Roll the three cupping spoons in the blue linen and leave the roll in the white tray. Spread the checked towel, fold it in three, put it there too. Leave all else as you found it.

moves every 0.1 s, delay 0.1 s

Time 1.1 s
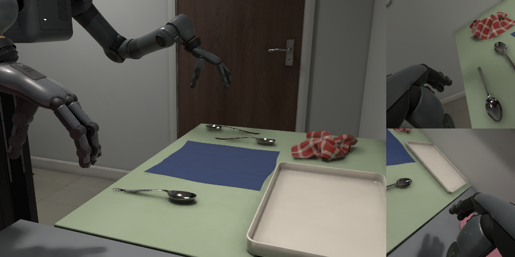C515 R443545376500600501600500492096t517487622i529606624m506607625r482607621e361524435 L511548566500600501400500507096t517513622i529394623m506393625r482393621e421519626

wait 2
Lr501511502
Lr504542495
Lr505564468
Lr504554450
Lr501527455
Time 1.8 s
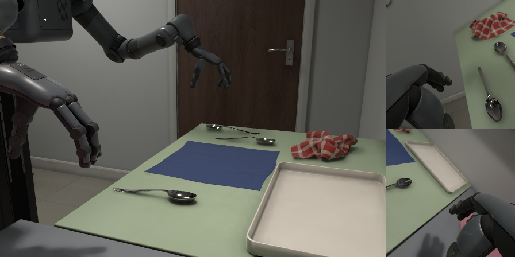C515 R443545376500600501600500492096t517487622i529606624m506607625r482607621e361524435 L511548565500600501400500507096t517513622i529394623m506393625r487447606e421519626

hold
Lr500501492
Lr500500495
Lr500499496
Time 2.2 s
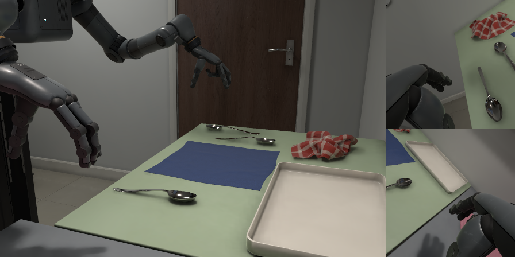C515 R443545376500600501600500492096t517487622i529606624m506607625r482607621e361524435 L511548565500600501400500507096t517513622i529394623m506393625r487461570e421519626

Rr501490501
Rr504458495
Rr505436468
Rr504446448
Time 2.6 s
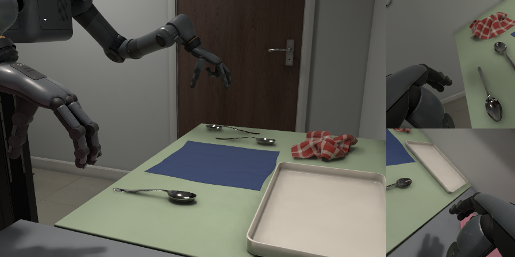C515 R443545376500600501600500492096t517487622i529606624m506607625r483593622e361524435 L511548565500600501400500507096t517513622i529394623m506393625r487460567e421519626

Rr501474452
hold
Rr500500492
Rr500500497
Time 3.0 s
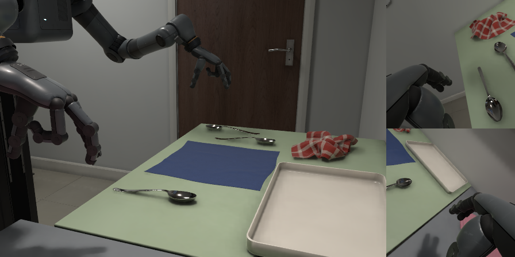C515 R443545376500600501600500492096t517487622i529606624m506607625r487540569e361524435 L511548566500600501400500507096t517513622i529394623m506393625r487460567e421519626

R501499507500498500500t500506502i499494501m500494500r500500499 L497499501500501500500t500494502i499506501m500506500
R502498517500496501500t500511502i499489501m500488500 L492498504500504501500t500489502i499511501m500512500
R503497531501493502500t500512502i499489501m500488500 L485496508499507502500t500488502i499511501m500512500
R504496544502489503500t500511500i499488500m500488500 L479495511499510503500t500489500i499512500m500512500
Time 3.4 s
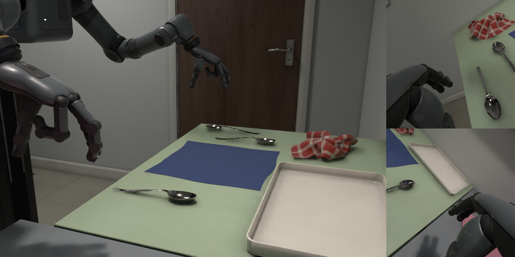C515 R444544379499600501600501495093t517492623i528600625m506602625r487540567e360525436 L509547566499600501401499510092t517508623i528400625m506399625r487460567e419519628

R505495551502487503500t500510500i499488500m500488500 L475494512499512503500t500490500i499512500m500512500
R506495553502487503500t500509500i499489500m500488500 L474493513498513503500t500491500i499511500m500512500
R506495553502487503500t500511500i499489500m500488500 L473493513498514504500t500489500i499511500m500512500
R506496553502487503500t500511500i499488500m500488500 L472493513499514504500t500489500i499512500m500512500
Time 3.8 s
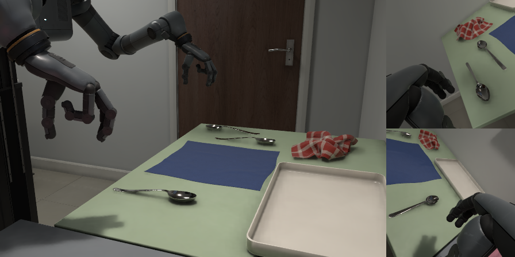C515 R446542400495600502599505513064t517505624i527585625m506586625r487540567e357526439 L499545571495600499404495527064t517495624i527415625m506414625r487460567e412516637

R506496553502487503500t500509500i499488500m500488500 L472493513499513504500t500491500i499512500m500512500
R506495553502487504500t500509500i499495500m500495500e506504503 L473493513499513504500t500491500i500505500m500505500
R506495553502487504500t500509500i500496500m500495500 L473494513499514504500t500491500i500504500m500505500
R507495553502487503500t500504499i500496499m500497499r500500499 L473494513498514504500t500496499i500504499m500503499r500500499
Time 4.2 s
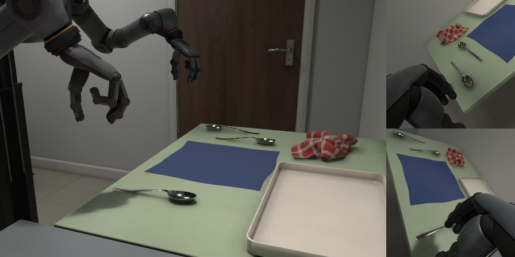C515 R449540427488599503593510535039t517518624i526572625m506573625r487540567e358528441 L485541578489599499413490549038t517482624i526428625m506427625r487460567e400509647

R507495552502487503500t501515496i499489498m500489497r500500497 L473493513498513504500t501485496i499511498m500511497r500500497
R506495552502487503500t500501500i500499500m500499500r500501500 L472493513499513504500t500499500i500501500m500501500r500499500
R506495552502487503500t500511498i500496499m500496499r500500499 L473494512499513504500t500489498i500504499m500504499r500500499
R506495552502488503500t499495502i500505501m500504502r500500502 L475494511499512504500t499505502i500495501m500496502r500500502
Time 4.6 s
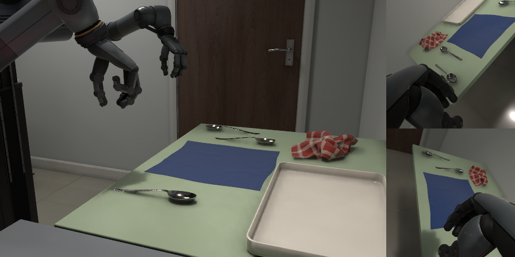C515 R452538450483599502584513553023t517527623i525566624m506567623r487540566e365528440 L472538584483599500426487566023t517473623i525434624m506433623r487460566e391503653

R506496544502490502500e517496491 L480495510499510503500
R504497531502492502500m500503501r500500501e512493489 L486497507499507502500m500497501r500500501
R501499517501495501500 L492498503500504502500
R501500506t500499500 Lt500501500
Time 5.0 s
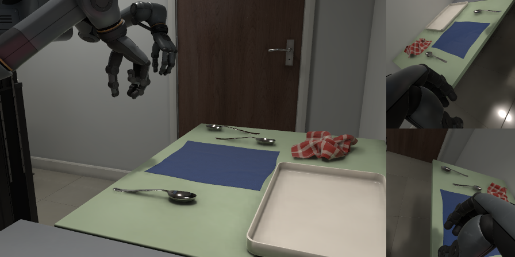C515 R454536466479598501576515564029t517524624i526570625m506569625r487540567e370527436 L465537587480598501435486575029t517476624i526430625m506431625r487460567e386500655

hold
L501500501500500500500
L500500501
hold
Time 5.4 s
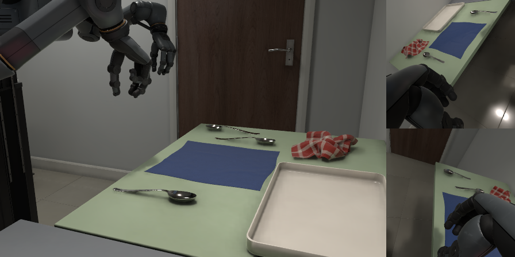C515 R455536468479598501575515565030t517524624i526570625m506570625r487540567e371527436 L464536588479598502437485576030t517476624i526430625m506430625r487460567e386500655

B501500497
B502500489
R500500500 B505500476
R500500499 L501500499 B507500464
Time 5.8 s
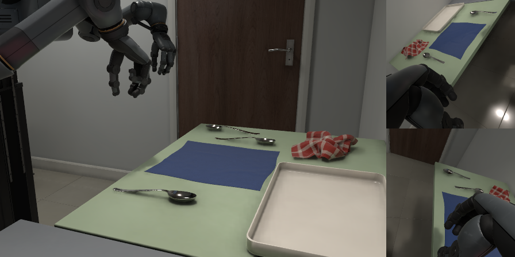C515 R454536466479598502576515563030t517524624i526570625m506570625r487540567e369527436 L465536586479598502438486577030t517477624i526430625m506430625r487460567e391500654

B510500454
L501500498 B511499445
B513499437
R499500499 B514499432
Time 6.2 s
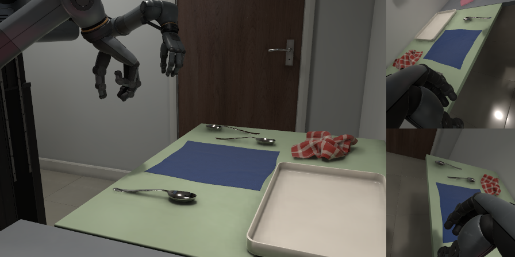C515 R448536455480598504583515554030t517524624i526570625m506570625r487540567e361527435 L475536572480598504448486584030t517477624i526430625m506430625r487460567e408500649

L500500499 B516499428
B516499424
B516499422
B516499422
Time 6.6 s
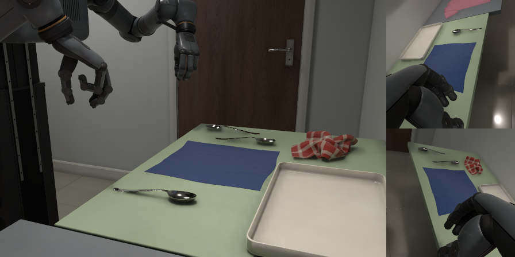C515 R435536437481598509593515534030t517524624i526570625m506570625r487540567e345527437 L487536545481598509468486594030t517477624i526430625m506430625r487460567e438500635

B516499425
B515499429
B514499435
B512499442
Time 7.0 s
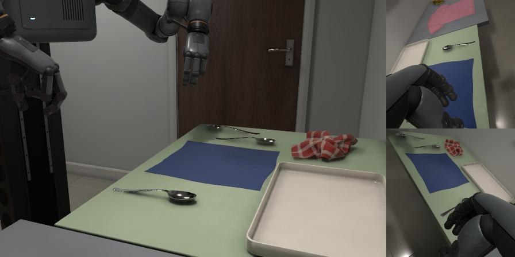C515 R417536421484598513598515512030t517524624i526570625m506570625r487540567e330527442 L492536515484598513490485598030t517477624i526430625m506430625r487460567e466500614

L500500501 B511499451
B509499460
B506499471
R501500501 B503500482
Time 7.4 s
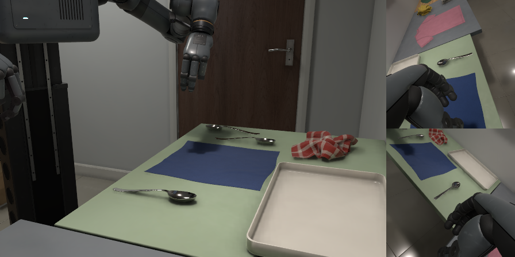C515 R402536412486598515599515495030t517524624i526570625m506570625r487540567e319527448 L492536492486598516507485599030t517477624i526430625m506430625r487460567e483500593

L500499502 B502500494
R501499501 B503500508
L500500501 B507500523
L501501501 B513500539
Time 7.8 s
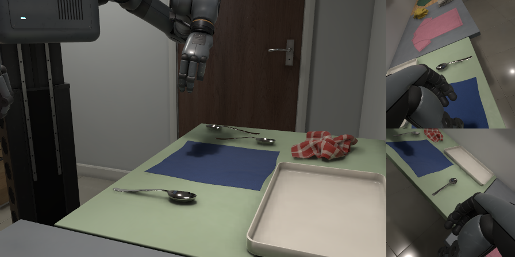C515 R401536412486598515599515494030t517524624i526570625m506570625r487540567e320527448 L492536490487598516508485599030t517477624i526430625m506430625r487460567e484500592

B517500552
R503501499 B521501562
R502500501 B523501569
B524501573
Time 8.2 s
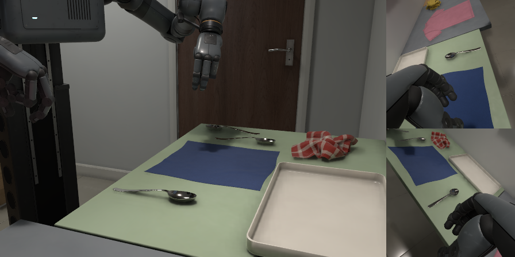C515 R422537410484598513599515508030t517524624i526570625m506570625r487540567e336527435 L501536501484598514494485599030t517477624i526430625m506430625r487460567e478500601

L500500501 B524501572
B523501569
R500500500 B520501561
B516501551
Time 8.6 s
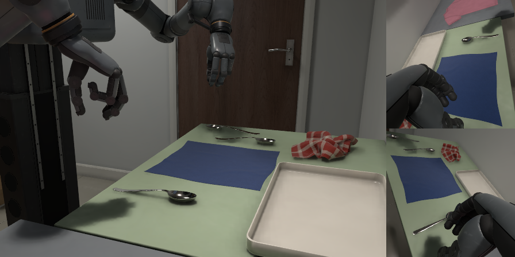C515 R453536414482598510595515528030t517524624i526570625m506570625r487540567e364527420 L511536519482598510474485595030t517477624i526430625m506430625r487460567e468500612

B512501537
R498499500 B507500521
L499499499
R497500499 L499499498
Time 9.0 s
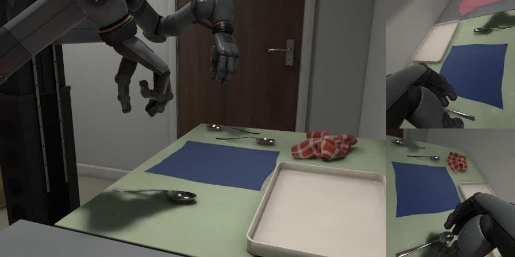C515 R470536420480598507591515540030t517524624i526570625m506570625r487540567e380527414 L515537531481598507462486591030t517477624i526430625m506430625r487460567e460500618

hold
hold
R501500500
hold
